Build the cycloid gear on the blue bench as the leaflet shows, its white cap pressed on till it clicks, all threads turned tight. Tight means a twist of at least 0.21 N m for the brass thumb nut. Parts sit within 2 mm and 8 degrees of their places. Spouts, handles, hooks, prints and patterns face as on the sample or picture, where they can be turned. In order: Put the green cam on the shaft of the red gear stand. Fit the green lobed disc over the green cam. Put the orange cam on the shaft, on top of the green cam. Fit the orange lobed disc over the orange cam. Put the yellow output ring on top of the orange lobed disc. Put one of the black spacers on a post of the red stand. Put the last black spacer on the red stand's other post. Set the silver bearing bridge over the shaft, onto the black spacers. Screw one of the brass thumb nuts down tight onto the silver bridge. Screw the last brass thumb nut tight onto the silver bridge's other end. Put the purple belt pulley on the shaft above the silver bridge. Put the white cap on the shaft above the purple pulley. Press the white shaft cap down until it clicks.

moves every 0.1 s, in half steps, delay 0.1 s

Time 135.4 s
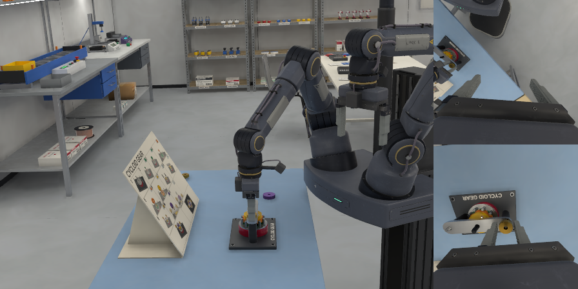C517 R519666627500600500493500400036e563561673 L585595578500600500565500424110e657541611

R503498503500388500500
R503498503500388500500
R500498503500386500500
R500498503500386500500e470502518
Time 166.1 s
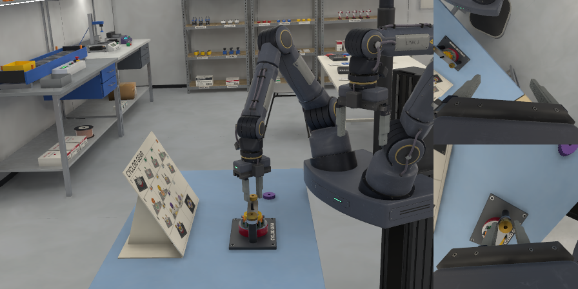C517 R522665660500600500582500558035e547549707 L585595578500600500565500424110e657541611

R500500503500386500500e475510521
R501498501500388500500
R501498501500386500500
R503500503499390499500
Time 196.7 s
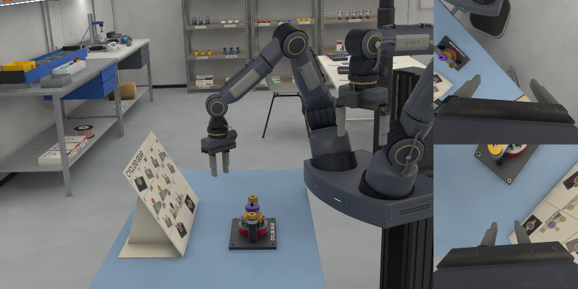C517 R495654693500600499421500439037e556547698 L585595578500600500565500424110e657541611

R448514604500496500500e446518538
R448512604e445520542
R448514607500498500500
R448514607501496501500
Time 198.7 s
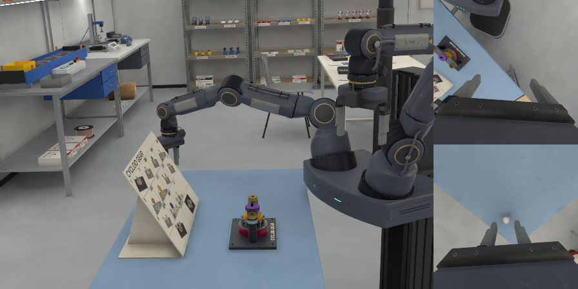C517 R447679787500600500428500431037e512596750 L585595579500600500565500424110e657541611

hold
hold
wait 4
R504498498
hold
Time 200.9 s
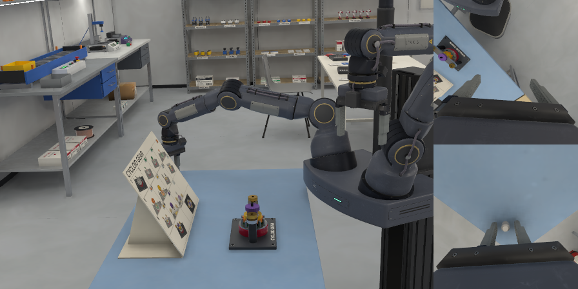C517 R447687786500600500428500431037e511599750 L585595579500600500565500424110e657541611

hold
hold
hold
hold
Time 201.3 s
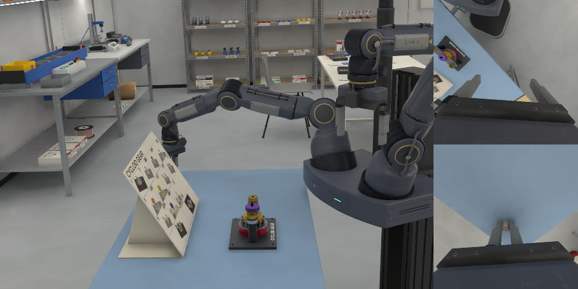C517 R447687786500600500428500431016e511599750 L585595579500600500565500424110e657541611

hold
R503486500
R503474497
R512460478500498500500
R525454458500496500500
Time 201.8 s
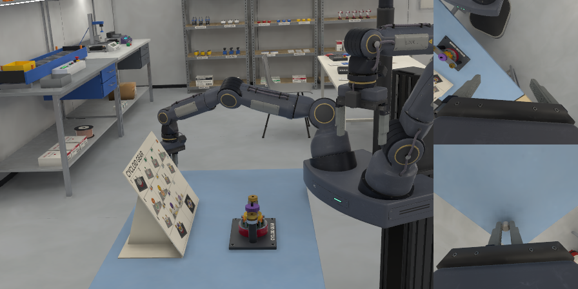C517 R448683786500600500428500431016e511598749 L585595579500600499565500424110e657541611

R537452431500496500500
R547460410500494500500
R554468397500494500500e532416426
R558474396500494497500
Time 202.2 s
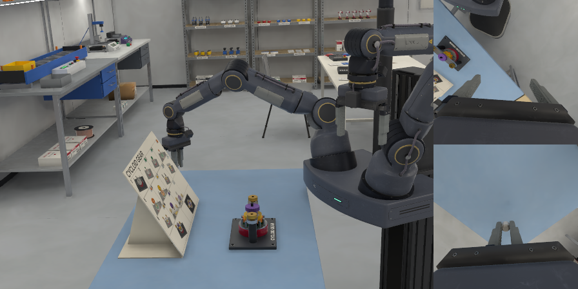C517 R456674769499600500431499428016e515580739 L585595579500600499565499424110e657541611

R558478396500494497500
R558480393500494500500
R556480394500494500500
R556480394499492499500
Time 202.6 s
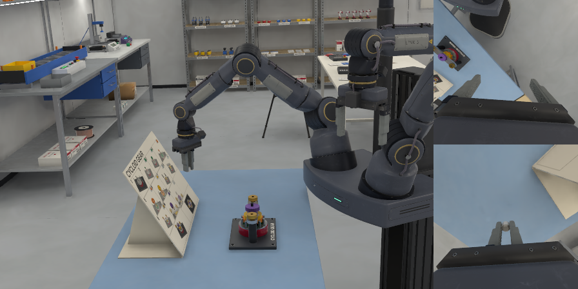C517 R468670746499600500434500425016e524565725 L585595579500600499565499424110e657541611

R554480397499492499500
R556480394499494499500e550466443
R554482397500494500500e550472443
R555480396500494500500
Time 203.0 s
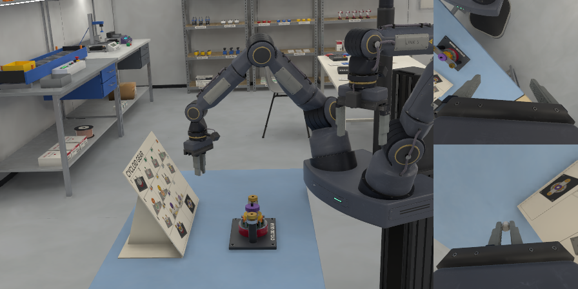C517 R478666726500600500438500422016e535555713 L585595579500600500565500424110e657541611

R555480396500494500500
R556480394499494499500
R555482396499494499500
R556480394500492500500
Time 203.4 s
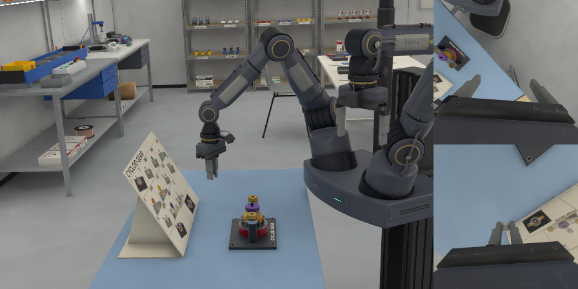C517 R491662700500600500442500419016e547550703 L585595578500600500565500424110e657541611

R554480397500492500500
R555482399499494499500
R554482397499494499500
R555480396500494500500e552504455
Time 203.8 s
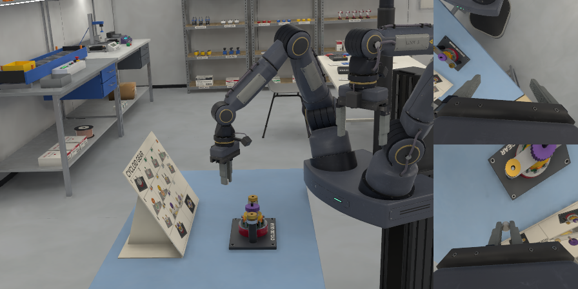C517 R503658677500600500446500416016e559547694 L585595578500600500565500424110e656541611

R556482394500492500500e552508453
R555486399500492500500
R550494407499494499500
R543502418499496499500
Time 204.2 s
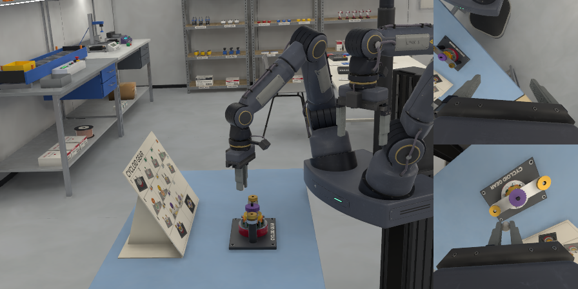C517 R513655657500600501450500413016e570549685 L585595578500600500565500424110e656541611

R530512444
R518518468499498501500
R509516487
R504510498
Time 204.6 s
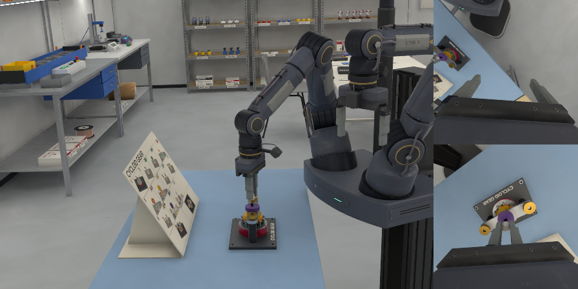C517 R521657643500600500452500412016e574552678 L585595578500600500565500424110e656541611

R500504503
hold
hold
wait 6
R500500506
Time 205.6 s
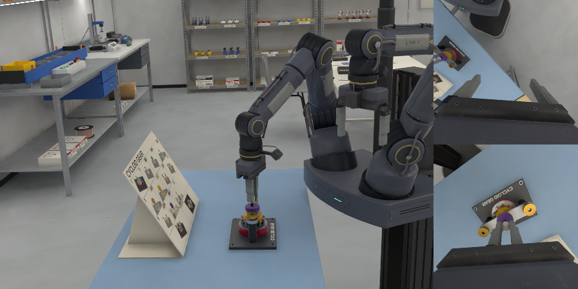C517 R521658643500600500453500412016e574553677 L585595578500600500565500424110e656541611

hold
hold
hold
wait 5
R503504503
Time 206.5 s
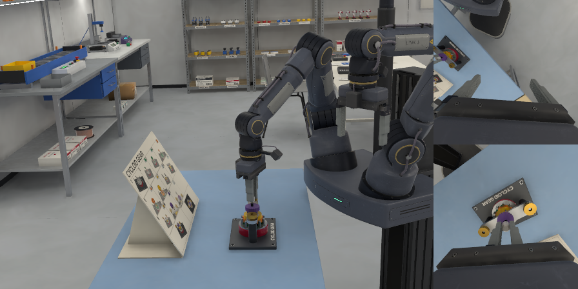C517 R521659643500600500453500412016e573553678 L585595578500600500565500424110e656541611

R504508501
R503510503
R501510501
R501510501499498499500
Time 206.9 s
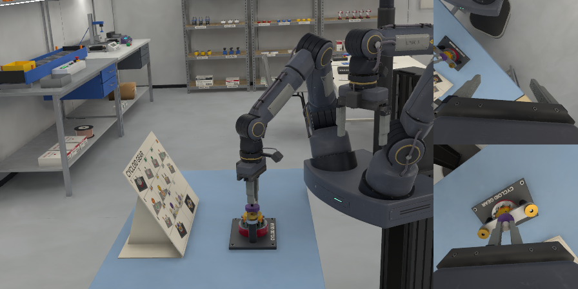C517 R521660643500600500452500412016e573553677 L585595578500600500565500424110e656541611

R501506501
R500504503500500500500
hold
hold
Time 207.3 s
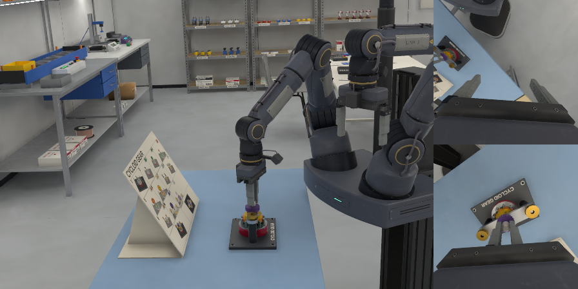C517 R521662643500600500453500412016e572554676 L585595578500600500565500424110e656541611

hold
R501498501500500500510
R501498501500500500508
hold
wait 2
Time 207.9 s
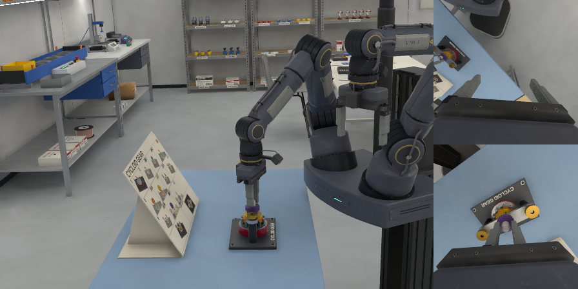C517 R521662643500600500453500412026e572554676 L585595578500600500565500424110e656541611

hold
R502494504
R500486506
R499480504
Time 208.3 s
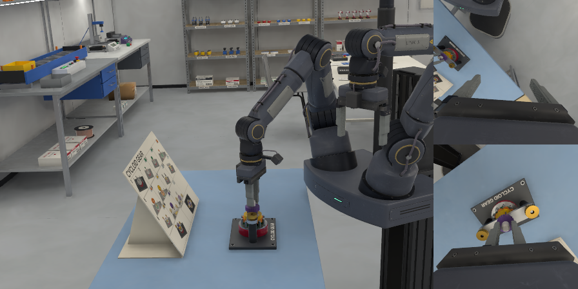C517 R521662643500600500453500412024e572554676 L585595578500600500565500424110e656541611

R500478503
R500484503
hold
R500498503
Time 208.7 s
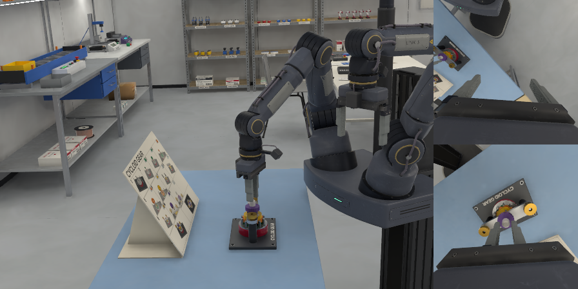C517 R521658643500600500453500412024e573553678 L585595578500600500565500424110e656541611

R500498503500500500475
hold
hold
hold
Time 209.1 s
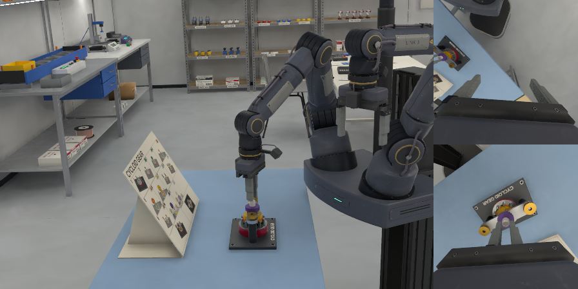C517 R520658643500600500453500412009e573553678 L585595578500600500565500424110e656541611

hold
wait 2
R501502501
R501506501
hold
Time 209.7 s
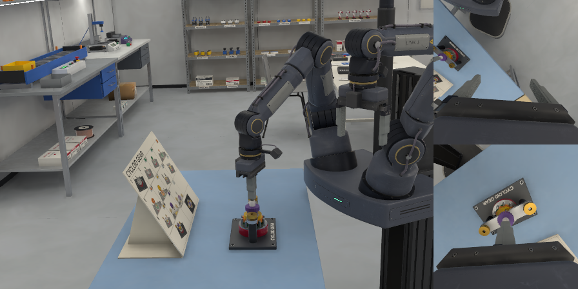C517 R520658643500600500453500412000e573553678 L585595578500600500565500424110e656541611

R502504504
hold
hold
hold
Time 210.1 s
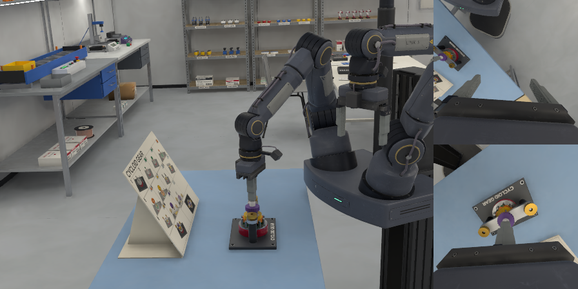C517 R521659644500600500453500412000e573553678 L585595578500600500565500424110e656541611

R501506501
R501512501
R500516503
R500518503
hold
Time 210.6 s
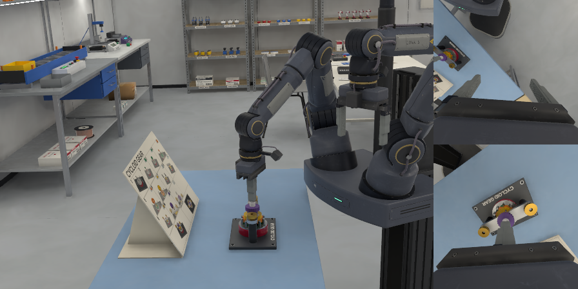C517 R521659643500600500453500412000e573553677 L586595578500600500565500424110e656541611

hold
R500506503
R500492503
R503472506
R507450510
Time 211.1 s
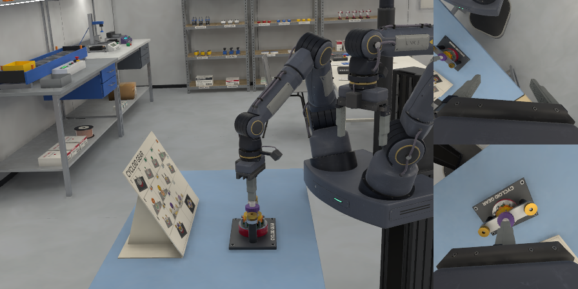C517 R520658644500600500453500412000e573553678 L585596578500600500565500424110e656541611

R515440516e528472529
R519438523500500500540e531470534
R524432530500500500540e534464545
R527428536500500500540e535462554
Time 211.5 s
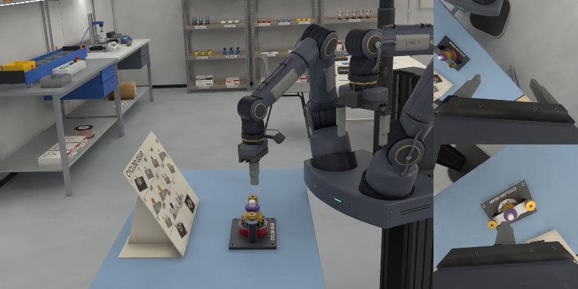C517 R524645647500600500453500412000e578547684 L585595578500600500565500424110e656541611

R525440531500500500540e530470547
R519462523500500500540e520482532
R511480515500500500540e511490518
R506492508500500500540
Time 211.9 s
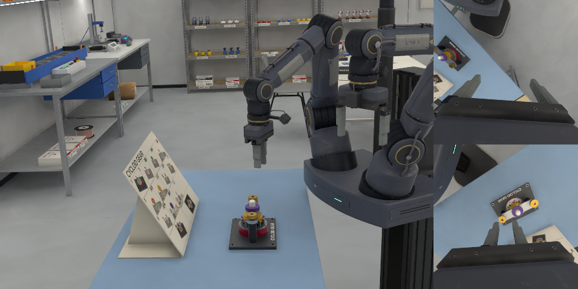C517 R528634653500600499453499412036e584541694 L585595578500600500565500424110e656541611

R502496504500500500537
hold
hold
hold
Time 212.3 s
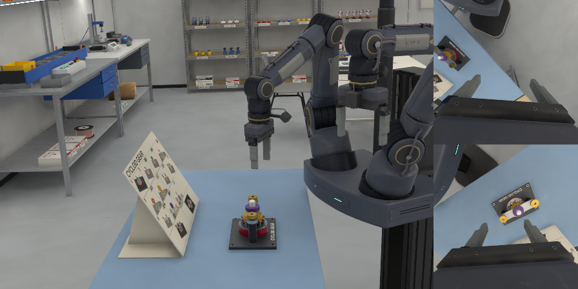C517 R528634653500600500453500412080e585540695 L585595578500600500565500424110e656541611

hold
hold
hold
R502500504
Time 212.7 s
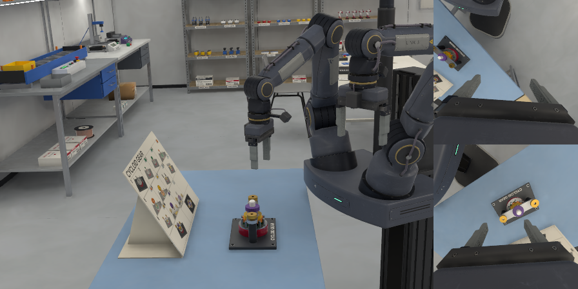C517 R528634653500600500453500412080e585540695 L585595578500600500565500424110e656541611

hold
hold
hold
hold
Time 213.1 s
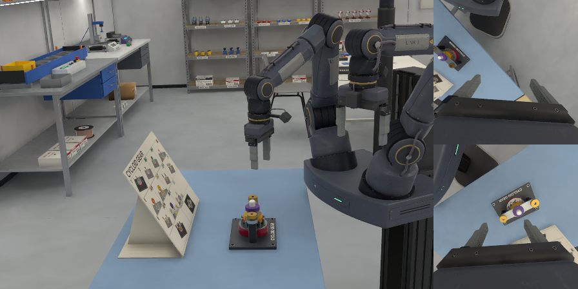C517 R528634653500600500453500412080e585540695 L585595578500600500565500424110e656541611

done
